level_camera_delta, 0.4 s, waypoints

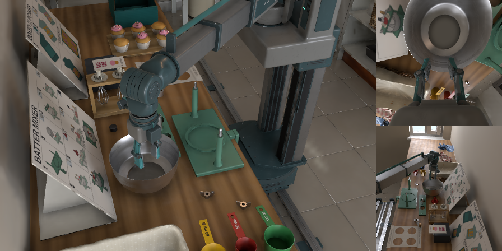R -101 754 748, 0 100 2, 74 -1 67, 40. Base. Camera 885, 0 65 76, 100 -1 0

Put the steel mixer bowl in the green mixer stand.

R558506597486510513500
